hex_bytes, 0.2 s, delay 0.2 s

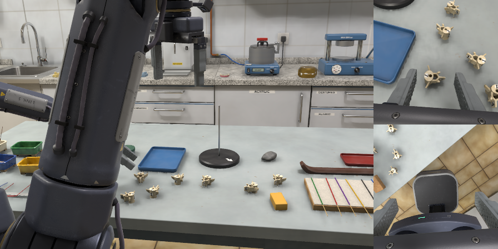R -23 142 742, 0 100 0, 74 0 -68, 110. L -177 434 966, 73 68 3, 3 0 -100, 53. Camera 506, -1 32 95, 100 3 0

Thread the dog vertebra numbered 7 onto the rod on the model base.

8008008008008008000007967FA8DF80080080083D
